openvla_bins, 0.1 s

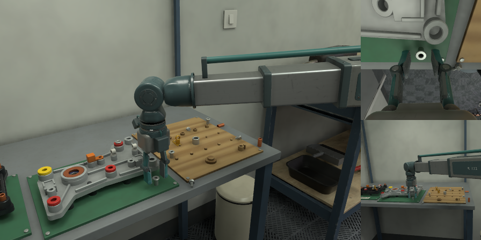R -66 148 769, 2 92 38, 81 -24 54, 37. Base. Camera 464, -1 -92 -38

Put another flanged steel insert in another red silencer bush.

128 128 128 128 128 128 0 128 128 128
